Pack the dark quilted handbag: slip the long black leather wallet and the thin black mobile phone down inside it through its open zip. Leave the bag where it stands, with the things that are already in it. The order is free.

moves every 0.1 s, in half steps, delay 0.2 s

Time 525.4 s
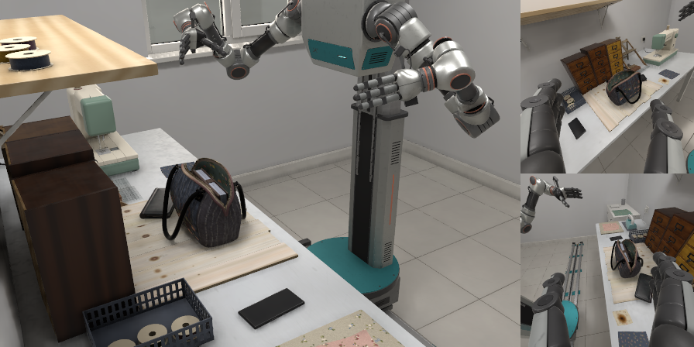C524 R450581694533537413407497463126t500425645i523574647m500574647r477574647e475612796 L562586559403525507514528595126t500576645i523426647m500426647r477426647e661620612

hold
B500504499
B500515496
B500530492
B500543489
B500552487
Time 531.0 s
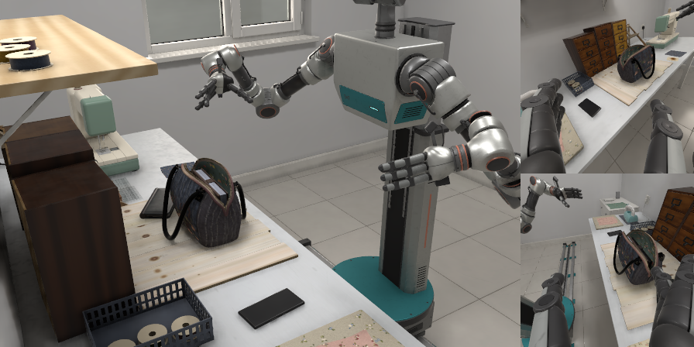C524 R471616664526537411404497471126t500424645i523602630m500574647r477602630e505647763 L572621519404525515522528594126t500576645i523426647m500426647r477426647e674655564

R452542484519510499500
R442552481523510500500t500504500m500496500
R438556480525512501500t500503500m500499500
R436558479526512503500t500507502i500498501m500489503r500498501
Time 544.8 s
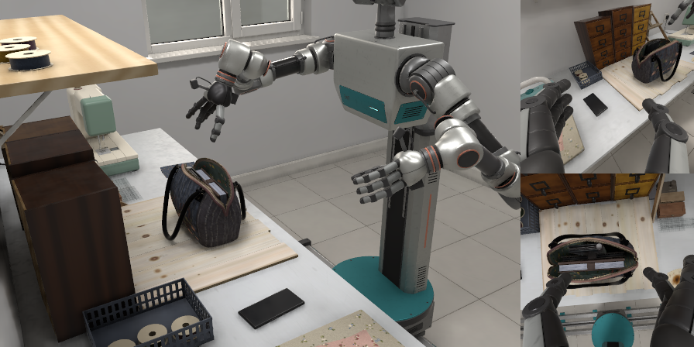C524 R458619606459589479455500589108t500436644i523602629m500562646r477602629e485604696 L553625513406535500507520598105t500563645i523440647m500440647r477440647e670649553

R484484599e485508583 L413526471508470482500t500501500i500503500m500503500r500503500e421478441
R486484600e486492593 L421528473509474480500t500490501i500509500m500509500r500509500e416480450
R486484600e488478601 L430530478512476479500t500499499i500502500m500502500r500502500e417476455
R484484599e493470604 L440530480511476476500t500497500i500502500m500502500r500502500e420478463
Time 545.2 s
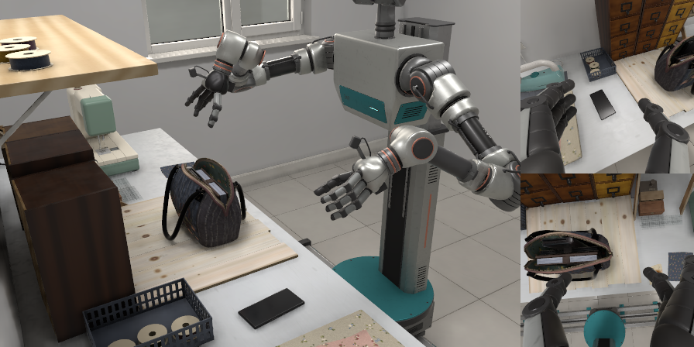C524 R454616628459589479455500589108t500436644i523602629m500562646r477602629e480607714 L533631506414548483488513598094t500557646i523445647m500445647r477445647e656643538

R487486592e501468599 L451532481511478476500t500486499i500506500m500506500r500506500e422484471
R488488581e505478584 L456532484511482476500t500500499i500498500m500498500r500498500e424488480
R492492562 L464536486514484476500
R494494543 L470536488515486474500
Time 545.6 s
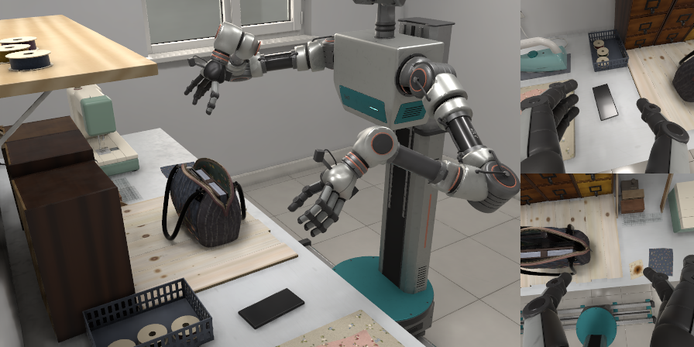C524 R451612649459589479455500589108t500436645i523602629m500562646r477602629e479601737 L520638501427563474473508596086t500553646i523449647m500449647r477449647e638638530

R495496520 L475536491515488474500
L480536491512488475500
R500500500 L482536492512488475500
L483536493514490476500t500501500
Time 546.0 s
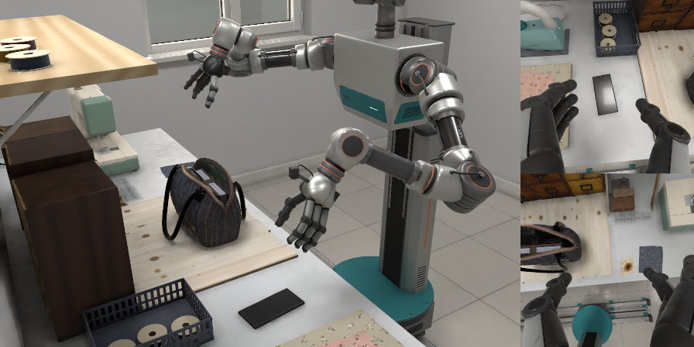C524 R450611659459589480455500589108t500436645i523602629m500562646r477602629e480600746 L513646498444579475464503593088t500553645i523447647m500447647r477447647e622637528

L486536492514490476500
L488536493514490476500
L485536494514490476500
L485538494515490474500
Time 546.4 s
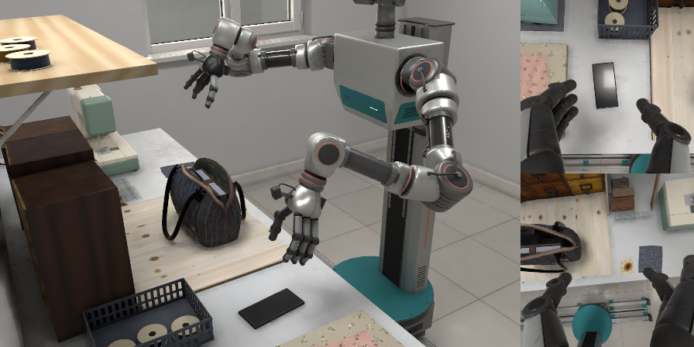C524 R450611659460589480455500589108t500436645i523602629m500562646r477602629e480600746 L510655496461590480457501590089t500554645i523447647m500447647r477447647e608636529

L485538494515490474500
L486536492512490475500
L486536492511490476500
L486534492513490477500
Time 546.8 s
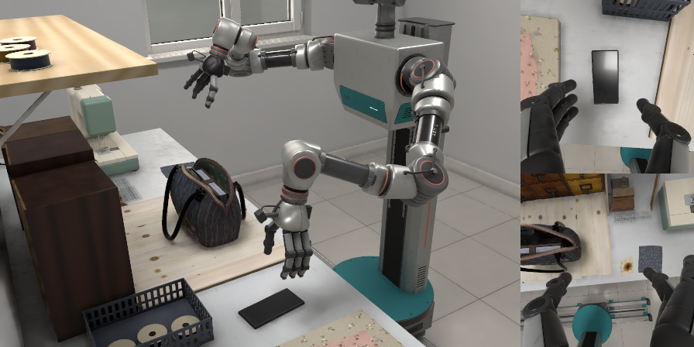C524 R450611659459589480455500589108t500436644i523602629m500562646r477602629e480600746 L507664495481598489450500587089t500554645i523447647m500447647r477447647e594633531

L489528496510492483500
L492518498505494487500
L497508498
hold
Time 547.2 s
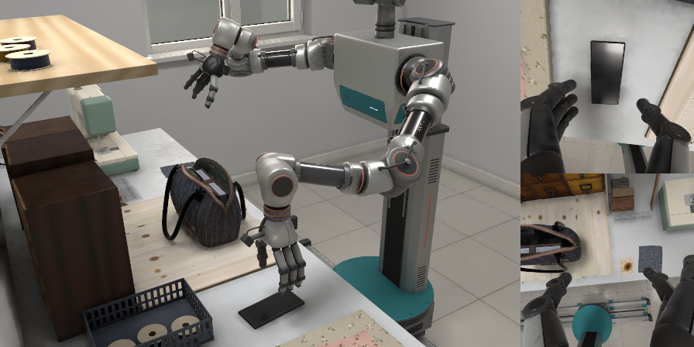C524 R450611659460589480455500589108t500436644i523602629m500562646r477602629e480600746 L505671494498600498444500583090t500554645i523447647m500447647r477447647e580628536

L501500498
L501500498500500500500
hold
L500504500
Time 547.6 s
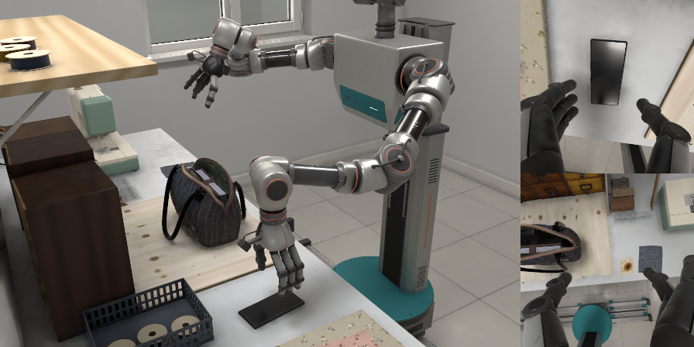C524 R450611659459589480455500589108t500436645i523602629m500562646r477602629e480600746 L504672493500600499443501582090t500554645i523447647m500447647r477447647e577627537

L500518500
L499534497
L500550496
L500560496500498500500
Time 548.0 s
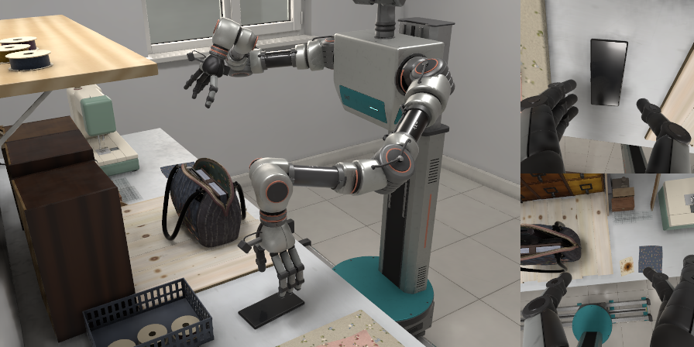C524 R450611660460589480455500589108t500436645i523602629m500562646r477602629e480600746 L504674493501600499443501582090t500554645i523447647m500447647r477447647e577627537

L499554497
L499540497
L500530500
L500522500
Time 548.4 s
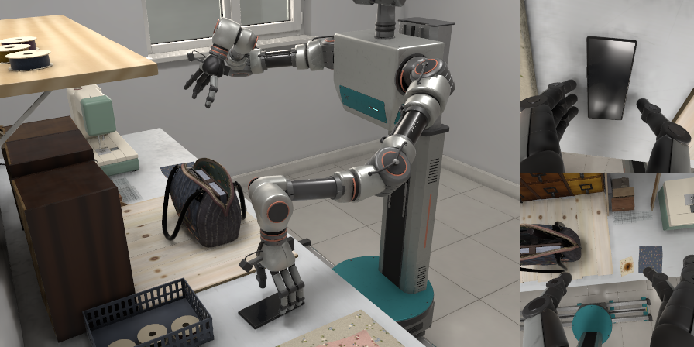C524 R450611659460589480455500589108t500436645i523602629m500562646r477602629e480600746 L504685493501600500442501582090t500554645i523447647m500447647r477447647e576630539

L500512500
hold
hold
Lt500497500i500502500m500502500r500502500
